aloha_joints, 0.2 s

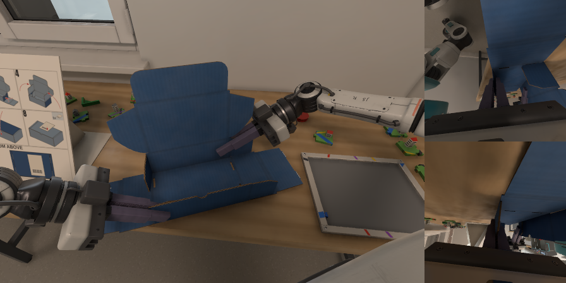R joints 64 65 -80 88 -35 59 -84, 478 -187 38, 7 88 -47, -99 12 9, 3. L joints 65 49 -79 118 -79 49 -40, 360 -3 37, -8 -76 -65, 99 -11 0, 7. Torso joints 252. Base. Camera 145 -30 442, 65 -26 -71, -37 -93 0
[1.137, 0.856, -1.376, 2.064, -1.376, 0.849, -0.693, 0.05, 1.120, 1.130, -1.397, 1.536, -0.608, 1.031, -1.468, 0.02, 0.252, 0.000, 0.000, 0.000]

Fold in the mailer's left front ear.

[1.132, 0.847, -1.372, 2.049, -1.352, 0.857, -0.725, 0.36, 1.116, 1.126, -1.399, 1.546, -0.607, 1.019, -1.466, 0.00, 0.252, 0.000, 0.000, 0.000]
